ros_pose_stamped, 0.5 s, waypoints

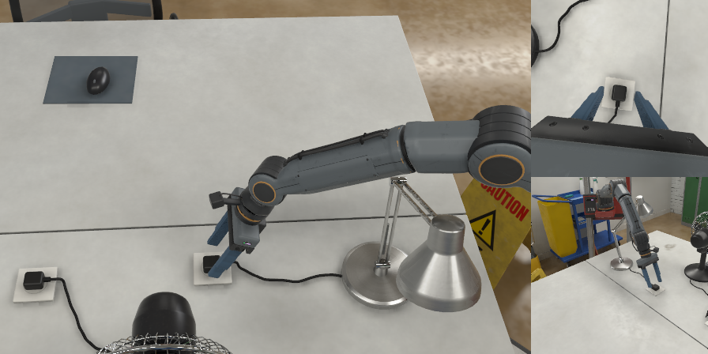R 815 406 52, 30 30 -91, 71 -71 0, 72. Camera 239 978 1261, 40 -51 -76, -76 -65 4
pose: {position: {x: 0.8154, y: 0.4058, z: 0.0519}, orientation: {x: -0.902, y: -0.374, z: -0.200, w: 0.082}}
gripper: {position: 0.0720}

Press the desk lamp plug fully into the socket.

pose: {position: {x: 0.7951, y: 0.3854, z: 0.1193}, orientation: {x: -0.902, y: -0.374, z: -0.199, w: 0.082}}
